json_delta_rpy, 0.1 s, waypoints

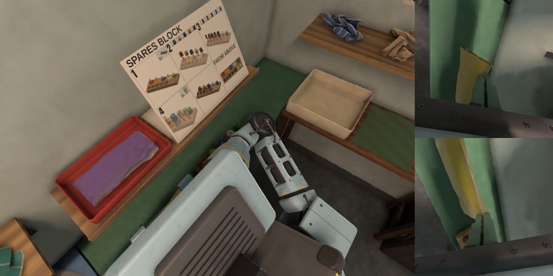R 465 -97 219, 63 0 -78, 78 1 63, 2. L 459 96 219, 63 0 -77, 77 1 63, 2. Base. Camera 195 27 969, 38 -38 -84, -76 -64 -6

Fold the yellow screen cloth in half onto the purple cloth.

{"right": {"position": {"x": -0.4, "y": 0.2, "z": 12.3}, "rotation": {"roll": -0.1, "pitch": -0.3, "yaw": 0.1}, "grip": 0.00}, "left": {"position": {"x": -0.2, "y": 0.1, "z": 12.5}, "rotation": {"roll": 0.0, "pitch": -0.2, "yaw": 0.0}}, "base": {"forward": -0.1, "left": -0.2, "turn_left": -0.1}}
